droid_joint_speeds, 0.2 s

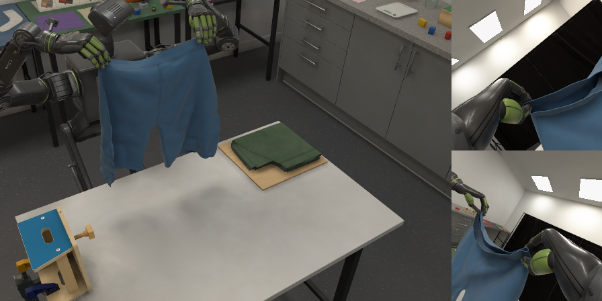R joints 124 53 -64 86 115 -62 7, 453 -172 605, 40 56 -72, 54 49 68, 0, tips 17 45 122, 21 59 126, 4 55 124, -12 52 122, -27 54 109. L joints 124 45 -56 100 73 -82 40, 460 164 598, 63 -19 -75, -71 24 -66, 0, tips 16 -48 121, 23 -59 126, 4 -54 124, -12 -51 122, -27 -53 109. Torso joints 319. Base. Camera 1728 -628 1315, -64 46 -62, 56 83 5

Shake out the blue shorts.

[0.00, 0.00, 0.00, 0.00, 0.00, 0.00, 0.00, 1.00, 0.000, 0.000, 0.000, 0.000, 0.000, 0.000, 0.000, 0.000, 0.000, 0.000, 0.000, 0.000, 0.000, 0.000, 0.000, 0.00, 0.00, 0.00, 0.00, 0.00, 0.00, 0.00, 1.00, 0.000, 0.000, 0.000, 0.000, 0.000, 0.000, 0.000, 0.000, 0.000, 0.000, 0.000, 0.000, 0.000, 0.000, 0.000, 0.000, 0.000, 0.000, 0.00]
